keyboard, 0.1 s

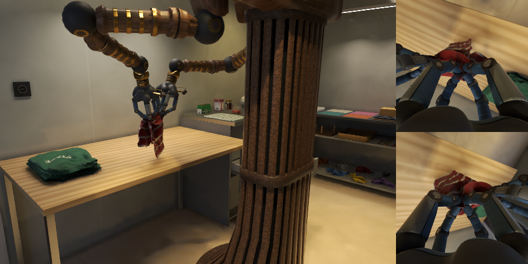R -208 243 1542, -30 91 -29, -90 -37 -22, 9, tips 0 -15 174, 14 -2 173, 1 13 172, -13 -2 172. L -257 244 1453, 6 93 37, 28 33 -90, 9, tips 0 16 175, 13 2 172, -1 -12 172, -13 2 172. Base. Camera 1319, 0 22 98, 100 0 0

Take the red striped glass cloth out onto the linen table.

R> a2 w5 i1 q3 j1 x9 L> d2 w3 q3 j1 x9
